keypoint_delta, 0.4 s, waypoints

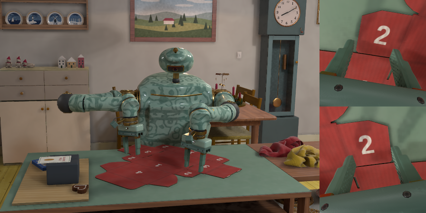R -118 516 1732, 6 100 -6, -78 9 62, 56. L 136 515 1529, -8 100 6, -77 -10 63, 56. Base. Camera 545, 0 18 98, 100 -1 0

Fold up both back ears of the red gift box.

R500517502503500497496500502 L491517498498501501504501494 B500500499
